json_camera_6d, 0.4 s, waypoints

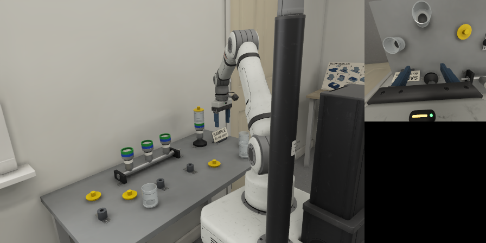R 208 6 1372, 6 95 29, -72 25 -65, 78. Base. Camera 585, -6 -95 -30
{"arm": {"position": [0.208, 0.006, 1.372], "rotation": [0.694, 0.172, -0.699, -0.717, 0.246, -0.652], "gripper": 0.078}, "base": [0.000, 0.000, 0.000]}

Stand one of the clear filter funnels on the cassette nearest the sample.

{"arm": {"position": [0.326, 0.015, 1.410], "rotation": [0.694, 0.171, -0.700, -0.717, 0.250, -0.650], "gripper": 0.078}, "base": [0.000, 0.000, 0.000]}
